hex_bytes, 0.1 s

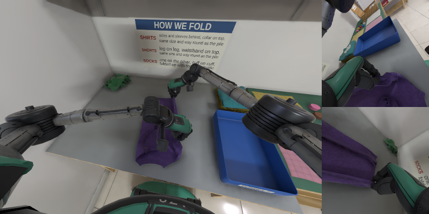R 72 469 497, 3 100 10, -95 0 30, 0, tips 15 40 125, 22 52 126, 3 49 126, -13 47 122, -28 49 109. L 74 438 202, 0 100 1, -99 0 -13, 0, tips 16 -37 124, 21 -52 126, 5 -51 126, -13 -47 122, -28 -49 109. Base. Head 9 43. Camera 528, -1 76 65, 100 2 0

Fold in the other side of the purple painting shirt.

8168628138087F17D8FFF8008008008008008008008008008008008008008008007D98BE82581180084AFFF800800800800800800800800800800800800800800800800800800800800
